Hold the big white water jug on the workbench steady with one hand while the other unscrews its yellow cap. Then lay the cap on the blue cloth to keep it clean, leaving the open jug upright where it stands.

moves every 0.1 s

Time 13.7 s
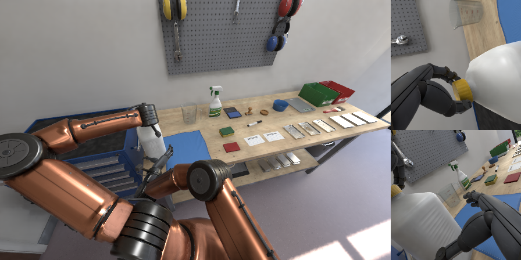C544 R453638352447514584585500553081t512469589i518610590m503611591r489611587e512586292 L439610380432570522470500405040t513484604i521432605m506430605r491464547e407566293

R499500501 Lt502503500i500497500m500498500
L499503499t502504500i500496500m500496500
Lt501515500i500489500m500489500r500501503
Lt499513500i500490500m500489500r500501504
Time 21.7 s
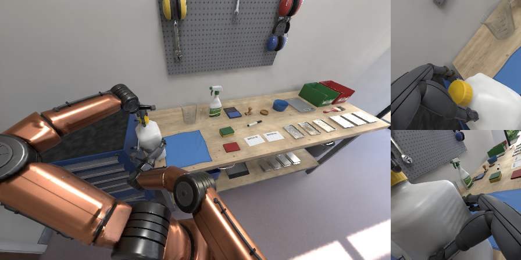C545 R445640366453514587588500548081t513480598i518597599m503598600r490597599e503598288 L438609380500600500514500401070t513502604i520420606m505419605r492466555e407562286

L499499500501550501500
L500500500501550501500e483552516
L499499500501550500500
L499500501500551500500
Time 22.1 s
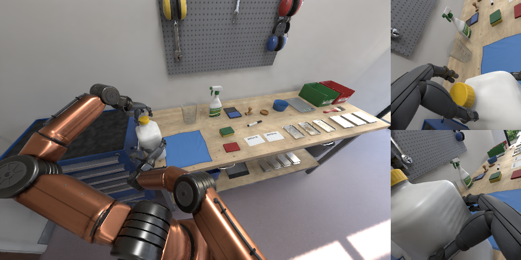C545 R445640366453514587588500548081t513480598i518597599m503598600r489597599e503598288 L437609380501600500443500418070t513502604i520420606m505419605r492466555e399584291

L500500501500551501500e511526540
L500500500501548501500t500499500
L500500500501540501500t500490501i500504501m500505500
L500500500500529501500t500498500i500501500m500501500
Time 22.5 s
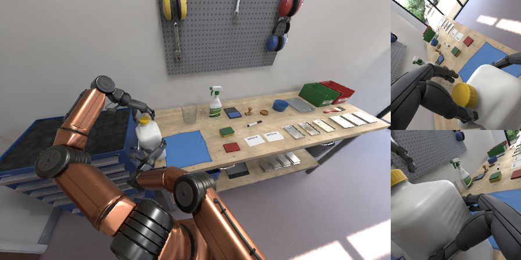C545 R445641366453514587588500548081t513480598i518597599m503598600r489597599e503598288 L437610380501600500403501475067t513500605i520420606m505420605r492466555e405592307

L500499500500516501500t500488501i500506501m500506500r500500499
Lt500502499i500501499m500501500r500500501
Lt500493500i500502500m500505500r500500499
Lt500505499i500498499m500498500r500500501
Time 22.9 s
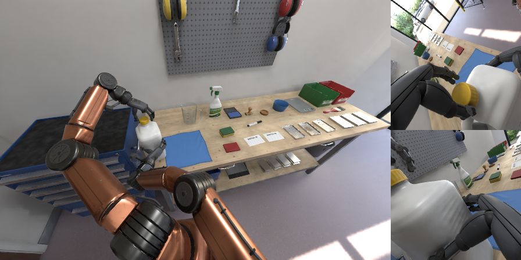C545 R445641366453514587588500548081t513480598i518597599m503598600r489597599e503598288 L438609380500600500401500489058t513495605i520424606m505424605r492466555e407591311

L499500500t500502500i500499500m500500499
L496499500t500497500i500502500m500502500r500499500
Rt499522506m500492502r501491503 L494499499t500489500i500505500m500506500r500500498
L496499499t501483499i500508500m500508499
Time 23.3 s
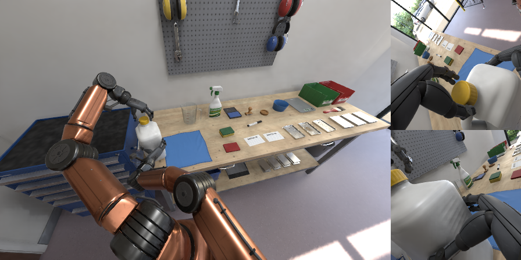C545 R445641366453514587588500548081t513480598i518597599m503598600r489597599e503598288 L436609380500600500401500489057t513494605i520424606m505426605r492466555e407591311

Lt500497500i500504500m500505500r500500501
Li500504500m500505500
Li500504500m500500501
Li500504500m500499500
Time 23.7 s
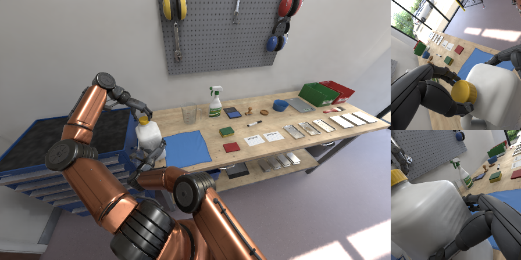C545 R445641366453514587588500548081t513480598i518597599m503598600r490597599e503598288 L436609380500600500401500489045t513489605i520431606m505431605r492466555e407591311

Li500505500
Lt500496499i500502499m500503499
Lt500489498i500505499m500507499r500500498
Lt501483497i499508499m500509499
Lr500500497
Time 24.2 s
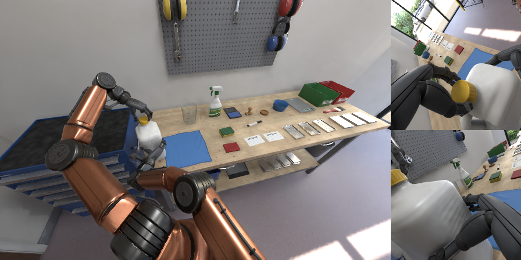C545 R445641366453514587588500548081t513480598i518597599m503598600r490597599e503598288 L436609380500600500401500489042t513487604i520433605m505432605r492466554e407591311

Lt501483497i499510499m500510498
Lr500500498
Lr500500498
Lr500500498
hold
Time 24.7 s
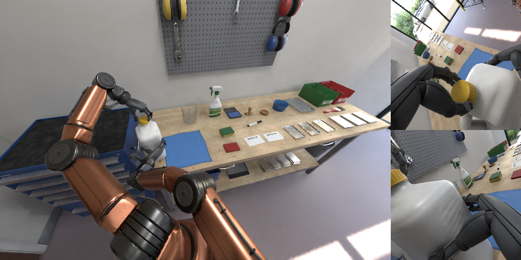C545 R445641366453514587588500548081t513480598i518597599m503598600r490597599e503598288 L436609380500600500401500489041t513487604i520434605m506433605r492466551e407591311

Lr500500498
L499499499
hold
Lr500499498
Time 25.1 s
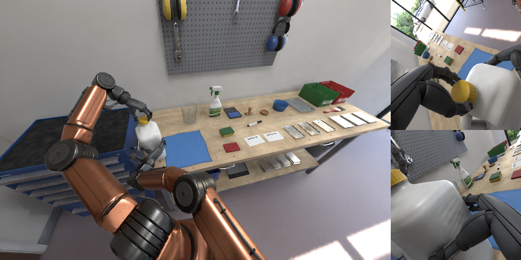C545 R445641366453514587588500548081t513480598i518597599m503598600r490597599e503598288 L436609380500600500401500489041t513487604i520434605m506433605r492466549e407591311

hold
hold
L500499499500487500500
L500499499500473500500r500499499e485500477
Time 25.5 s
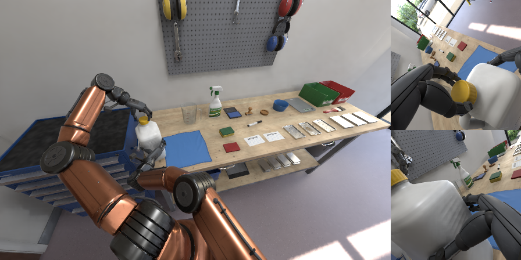C545 R445641366453514587588500548081t513480598i518597599m503598600r490597599e503598288 L436609380500600500403500475041t512487604i520434605m506433605r492465547e406591309

L499498498500460500500
L500498499500450499500
L501499499500446499500e488474457
L501499499500446499500
